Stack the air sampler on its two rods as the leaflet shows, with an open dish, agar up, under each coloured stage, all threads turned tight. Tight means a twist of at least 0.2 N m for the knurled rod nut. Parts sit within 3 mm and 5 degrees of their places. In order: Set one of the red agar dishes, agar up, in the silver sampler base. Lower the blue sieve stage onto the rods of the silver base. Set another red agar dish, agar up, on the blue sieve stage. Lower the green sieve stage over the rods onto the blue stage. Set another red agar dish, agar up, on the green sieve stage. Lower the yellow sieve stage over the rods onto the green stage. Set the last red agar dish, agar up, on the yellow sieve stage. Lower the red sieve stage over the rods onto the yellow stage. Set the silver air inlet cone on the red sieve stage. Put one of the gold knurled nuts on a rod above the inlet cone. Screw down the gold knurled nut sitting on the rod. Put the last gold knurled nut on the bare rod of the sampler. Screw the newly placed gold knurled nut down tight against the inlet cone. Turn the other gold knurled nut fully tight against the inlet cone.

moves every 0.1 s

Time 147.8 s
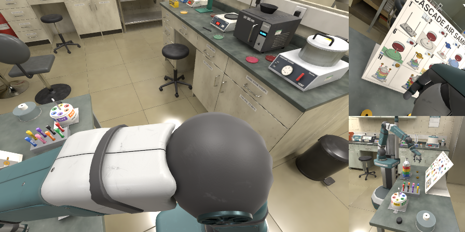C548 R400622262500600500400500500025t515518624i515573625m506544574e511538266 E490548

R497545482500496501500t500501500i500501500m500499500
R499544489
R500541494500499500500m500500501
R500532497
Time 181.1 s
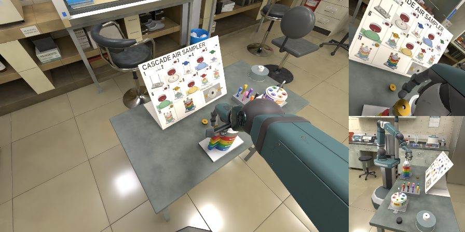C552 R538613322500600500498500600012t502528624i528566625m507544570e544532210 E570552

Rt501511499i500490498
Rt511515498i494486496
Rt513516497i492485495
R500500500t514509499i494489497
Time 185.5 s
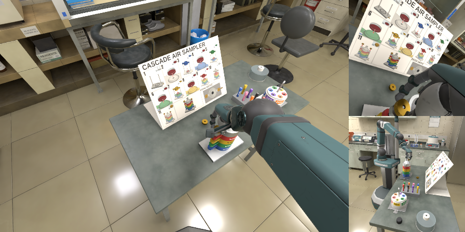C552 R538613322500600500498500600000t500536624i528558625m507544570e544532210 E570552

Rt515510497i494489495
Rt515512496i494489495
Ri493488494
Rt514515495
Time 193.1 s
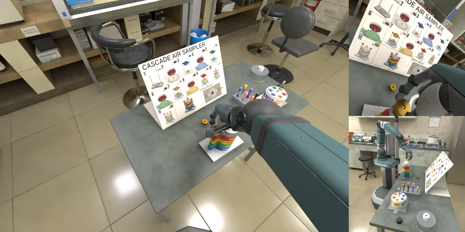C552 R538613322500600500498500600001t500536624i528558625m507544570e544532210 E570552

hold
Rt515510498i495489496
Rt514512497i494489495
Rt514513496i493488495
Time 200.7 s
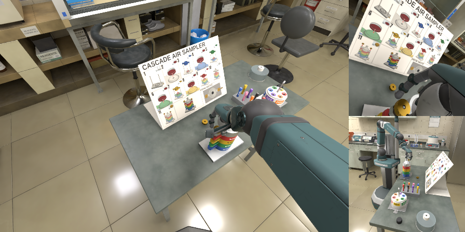C552 R538613322500600500498500600003t499534624i531560625m507544570e544532210 E570552

Rt513515498i492485495
Rt514510499i494489496
Ri494489496
Rt514511497i494489495
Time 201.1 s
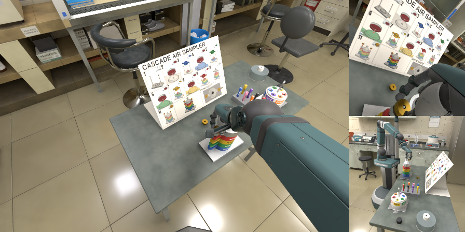C552 R538613322500600500498500600003t503534625i527559625m507544570e544532210 E570552

Rt514512496i494489495
Rt513514495i494488494
Rt512515494i494487494
Rt511517494i495486494
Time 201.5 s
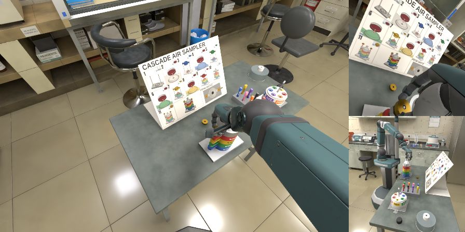C552 R538613322500600500498500600009t511530625i521563625m507544570e545532210 E570552

Ri496485495
hold
Rt499498499i498502500
Rt497495499i500505500
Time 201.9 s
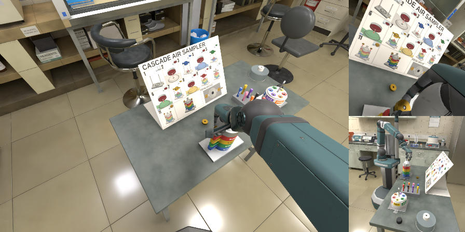C552 R538613322500600500498500600010t518529624i515565625m507544570e545532210 E570552

Rt496495500i501505500
Rt492498500i505502500
Rt487502500i511498500
Rt485507500i514494500
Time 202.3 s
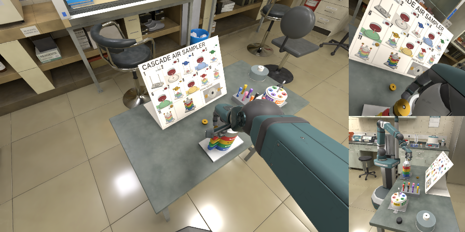C552 R538613322500600500498500600016t509526624i521569625m507544570e544532210 E570552

Rt489508500i511492500
Rt497510500i503491499
Rt507513499i496487497
Rt512516498i492485495
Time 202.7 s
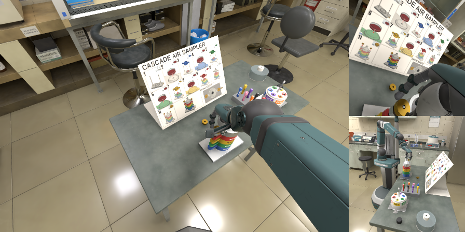C552 R538613322500600500498500600001t500535624i530559625m507544570e544532210 E570552

Rt514510499i493489496
R500500500
Rt513510498
Rt513511498i495489496
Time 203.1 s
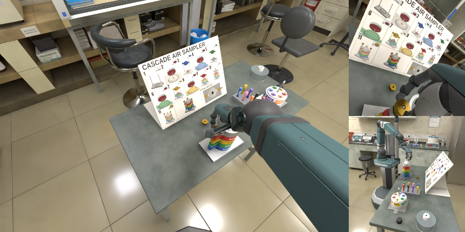C552 R538613322500600500498500600003t503534625i527560625m507544570e544532210 E570552

Rt513512497i495489495
hold
Rt511514496
Ri496487495
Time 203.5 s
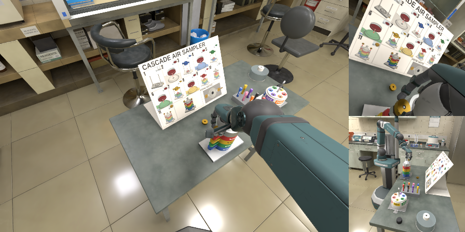C552 R538613322500600500498500600007t507531625i525562625m507544570e544532210 E570552

hold
Rt505516495
Rt501509497i499494497
Rt496499499i501502500
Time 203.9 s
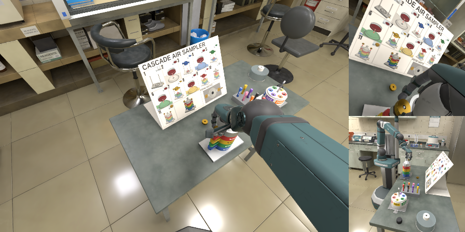C552 R538613322500600500498500600008t507531625i523563625m507544570e545532210 E570552

Rt496497499i502505500
Rt499496499i500505500
Rt504496500i496505500
Rt508496500i492503500
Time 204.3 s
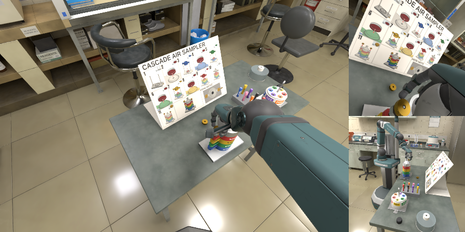C552 R538613322500600500498500600014t506527624i523568625m507544570e544532210 E570552

Rt509498500i492502500
Rt499500500i500499500m500500501
Rt502499501i498500501m500499504
Rt503499501m500499504
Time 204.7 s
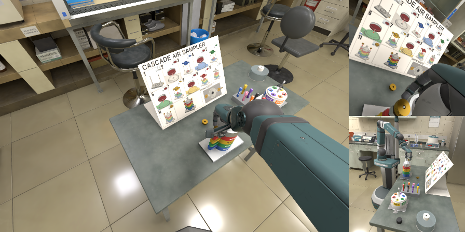C552 R538613322500600500498500600017t511525624i518570625m507544571e544532210 E570552

Rt504495500i497504500
Rt502496500
hold
hold
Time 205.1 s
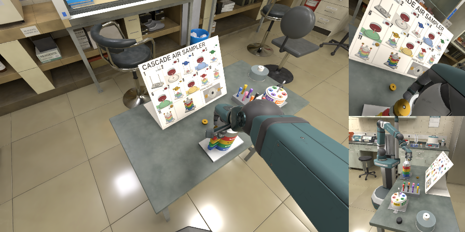C552 R538613322500600500498500600023t515521624i515573625m507543574e544532210 E570552

hold
hold
R497491500500499500500
R492482499500498500500
R483483498500496500500
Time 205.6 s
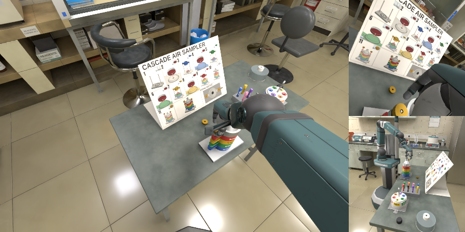C552 R536609322500600500496500600023t515521624i515573625m507543574e544532209 E570552

R474490497500494500500t501498500i500501500
R464496496500491500500
R457498493500490500500t500499500
R461500493500491500500t500499500
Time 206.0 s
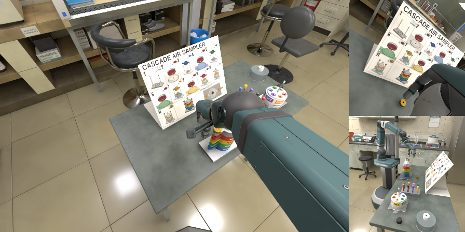C552 R522607320500600500484500599025t515519624i515574625m507543574e544532208 E570552

R471500494500493500500
R484500496
R493500498
hold
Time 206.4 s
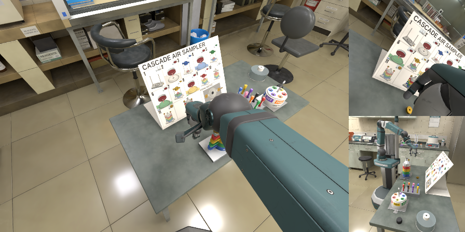C552 R516607319500600500479500598025t515519624i515574625m507543574e543532208 E570552

hold
hold
hold
B497500497
B490500488
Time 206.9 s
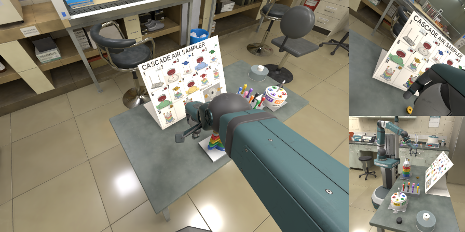C552 R516607319500600500479500598025t515519624i515574625m507543574e543532208 E570552

B478500475
B466501461
R500499499 B456502449
B448503439
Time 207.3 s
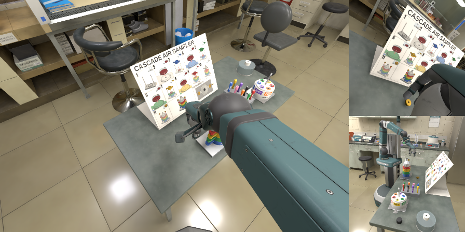C552 R516607319500600500479500598025t515519624i515574625m507543574e545532209 E570552

R501500500 B440504432
B435504426
R500500500 B432505423
B432505422
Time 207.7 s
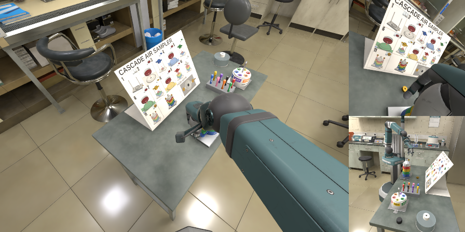C552 R516607319500600500480500598025t515519624i515574625m507543574e546532209 E570552

B433505423
B436504428
B442504434
B450503442
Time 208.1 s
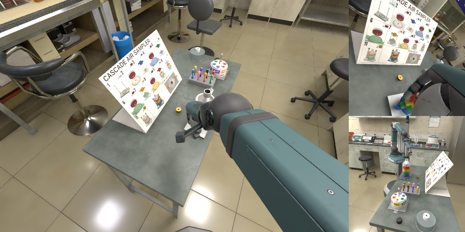C552 R517607319500600500480500598025t515519624i515574625m507543574e545532209 E570552

B459502453
R500500500 B470502466
B481501479
R501500501 B492501491
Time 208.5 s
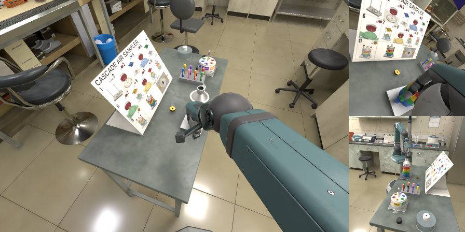C552 R516607319500600500480500598025t515519624i515574625m507543574e543532208 E570552

R500500500
R500500500
R500500500
hold
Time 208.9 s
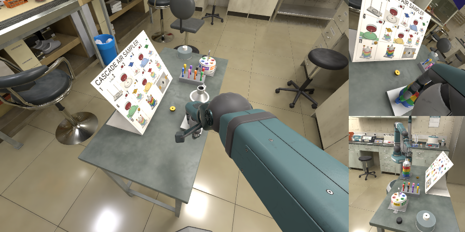C552 R516607319500600500479500598025t515519624i515574625m507543574e543532208 E570552

hold
hold
hold
R500501501
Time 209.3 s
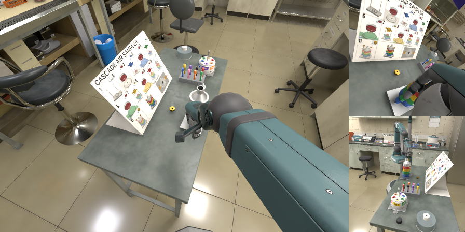C552 R516607319500600500479500598025t515519624i515574625m507543574e543532208 E570552

R498505509
R495511519
R491519532
R489524541
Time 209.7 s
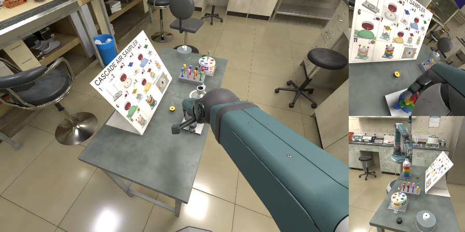C552 R514613328500600499479501598025t515519624i515574625m507543574e541533216 E570552

R488527546500499500500
R487527547
R487528547
R487528547
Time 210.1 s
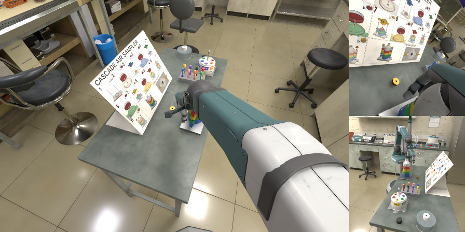C552 R508624348500600499479501598025t515519624i515574625m507543574e536541237 E570552

R487527547
R487527547
R487527546
R487527544502499500500
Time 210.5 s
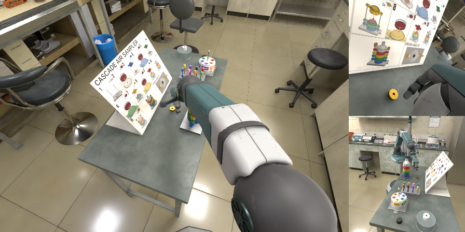C552 R503636367500600499478501598025t515519624i515574625m507543574e532554256 E570552

R488522538
R491518530
R494515519
R497514510
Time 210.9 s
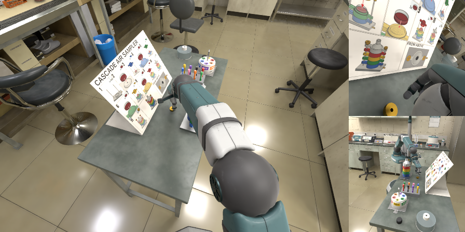C552 R500644378500600500477500597025t515519624i515574625m507543574e529568267 E570552

R499508504
hold
R500500500
hold
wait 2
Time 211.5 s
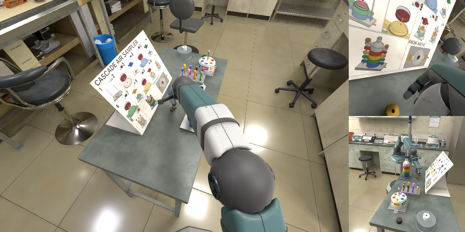C552 R500645379500600500477500597025t515519624i515574625m507543574e529569268 E570552

R500508500
R499516500
R499519500
R500515500500500500500
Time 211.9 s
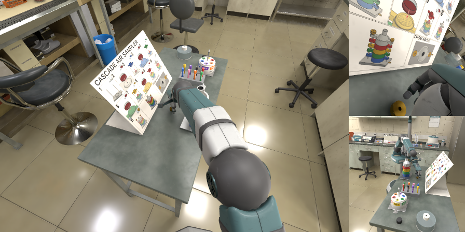C552 R499651379500600500477500597025t515519624i515574625m507543574e529571269 E570552

R500509500
R500504500
hold
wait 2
Rt500506500i500495500
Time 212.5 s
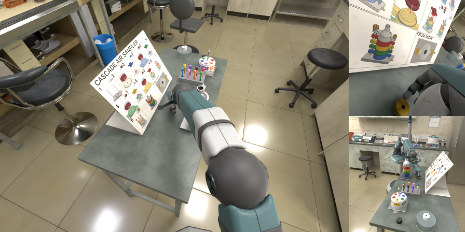C552 R499653379500600500477500597025t515519624i515574625m507543574e528572270 E570552

hold
hold
Rt500504500i500495500
Rt500504500
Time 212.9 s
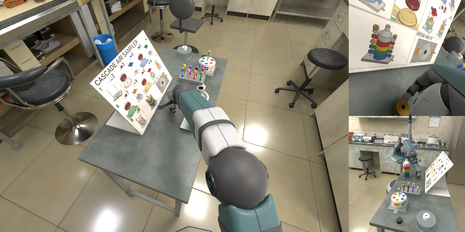C552 R499652379500600500477500597016t516525625i515569625m507543574e528572270 E570552

Rt500504500i500495500
Rt500505500i500495500
Rt500501500i500499500
Rt500506498i501494498
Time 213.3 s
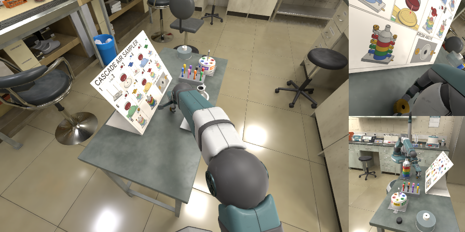C552 R499652379500600500477500597012t516527625i515566626m507543574e528572270 E570552

Rt501512496i502489496m500500497
Rt501516495i502485495
Rm500500497
Rm500500497
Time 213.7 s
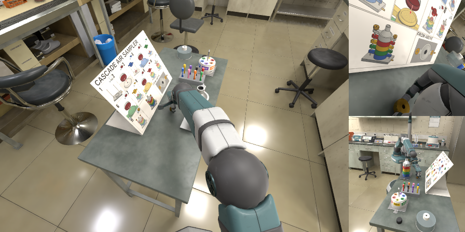C552 R499653379500600500477500597010t516529624i516565625m507543571e528572270 E570552

Rm500500497
Rm500500497
R500498500
R500491500m500500497
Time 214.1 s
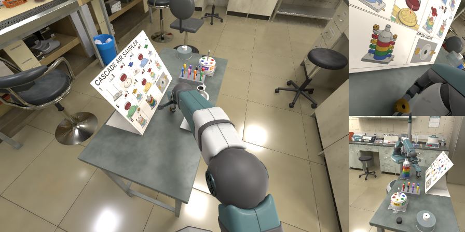C552 R499652379500600500477500597010t516529624i515565625m507544568e528572270 E570552

R500481500
R500469499
R500461500m500501497
R500458500
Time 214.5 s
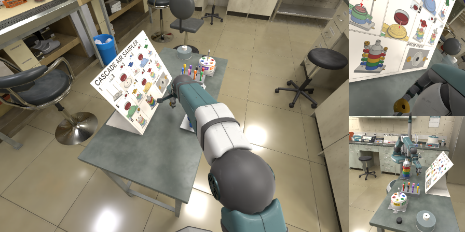C552 R499641379500600500477500597010t516529624i515565625m507544565e529568268 E570552

R500461500
R500469500
R500479499
R500490500
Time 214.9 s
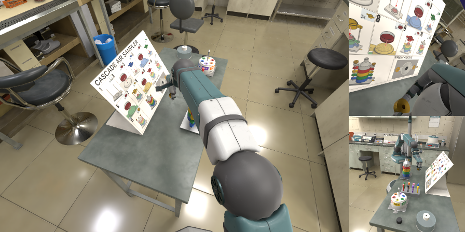C552 R499629379500600500477500597011t516529624i515565625m507545563e529566266 E570552

hold
hold
hold
R500499499 B501500501
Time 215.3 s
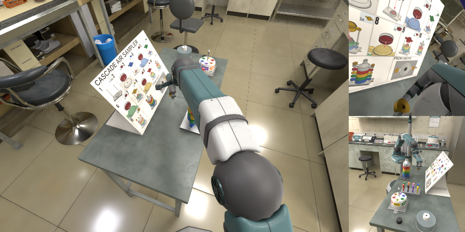C552 R499628379500600500477500597011t516529624i515565625m507545563e529566266 E570552

B504500503
B510500507
B517500510
B524500512
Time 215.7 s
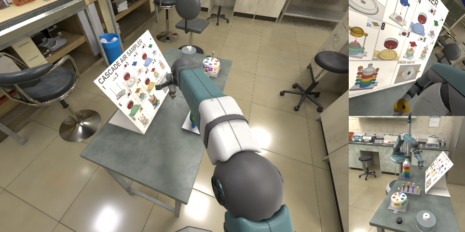C552 R499627379500600500477500597011t516529624i515565625m507545563e529566265 E570552

B531500514
B538500518
B545500522
R500500500 B550500528
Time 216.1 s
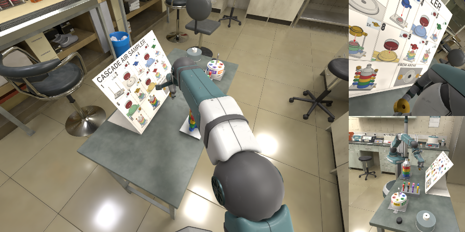C552 R499627379500600500477500597011t516529624i515565625m507545563e528566265 E570552

B555500533
B560501539
B563501543
B567501547
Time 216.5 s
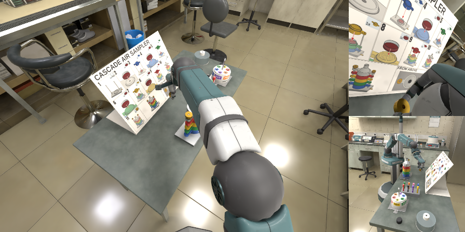C552 R499627379500600500477500597011t516529624i515565625m507545563e527566265 E570552

R499500500 B570501549
B573502554
B575502557
B575503558
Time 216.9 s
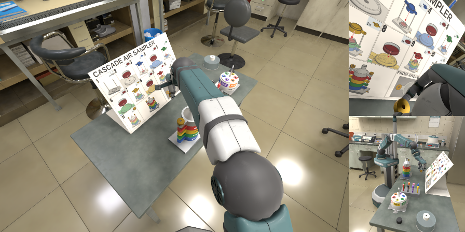C552 R499627379500600500477500597011t516529624i515565625m507545563e527566265 E570552

B576503558
B575503558
B574503555
B572503555
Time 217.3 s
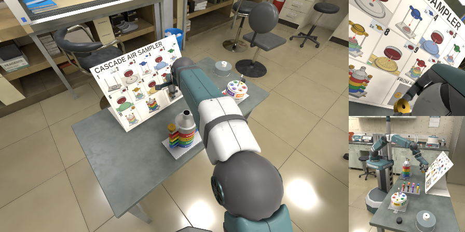C552 R499627379500600500477500597011t516529624i515565625m507545563e527566265 E570552

B570503553
B567503550
B563503547
B559502544
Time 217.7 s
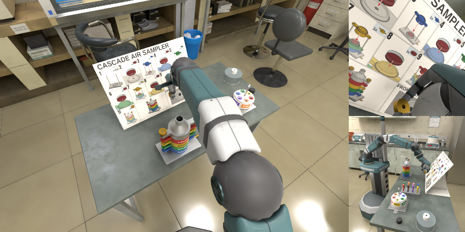C552 R499628379500600500477500597011t516529624i515565625m507545563e527566265 E570552

R500499500 B553502539
B548502535
B542502532
B536501526
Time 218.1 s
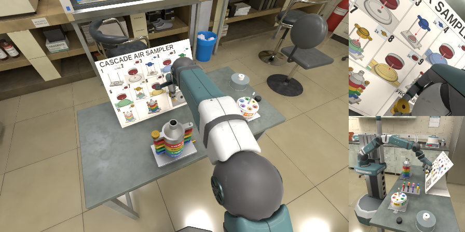C552 R499627379500600500477500597011t516529624i515565625m507545563e528566265 E570552

B529501520
B522501515
R501500499 B515500511
B508500506
